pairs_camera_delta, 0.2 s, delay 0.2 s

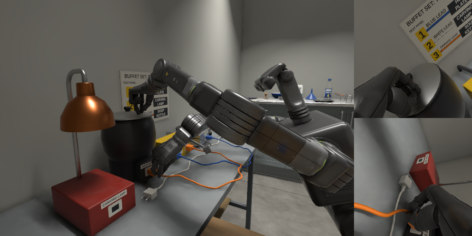R -68 208 734, -36 81 47, -65 14 -74, 1, tips 18 36 125, 24 52 126, 6 54 126, -10 41 57, -22 41 51. L -146 -28 774, -25 88 40, 71 45 -55, 0, tips 15 -46 117, 27 -53 127, 4 -45 124, -10 -42 60, -21 -40 54. Base. Camera 379, -2 -98 -17

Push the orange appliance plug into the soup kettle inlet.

R: position x=-7 y=-1 z=+11 rotation rx=+1.0 ry=+0.9 rz=+0.7 grip=-1 thumb thumb_x=+1 thumb_y=+33 thumb_z=-15 index index_x=-6 index_y=-19 index_z=-9 middle middle_x=-2 middle_y=-17 middle_z=-10 ring ring_x=-1 ring_y=+3 ring_z=-2 little little_x=+0 little_y=+0 little_z=+0 | L: position x=-5 y=+11 z=+5 rotation rx=-1.3 ry=-0.1 rz=-0.8 thumb thumb_x=-5 thumb_y=+5 thumb_z=+2 index index_x=-2 index_y=+4 index_z=-1 middle middle_x=-1 middle_y=-4 middle_z=+2 ring ring_x=+0 ring_y=+0 ring_z=+0 little little_x=+0 little_y=-1 little_z=+0 | base forward=+0 left=+0 turn_left=-0.1
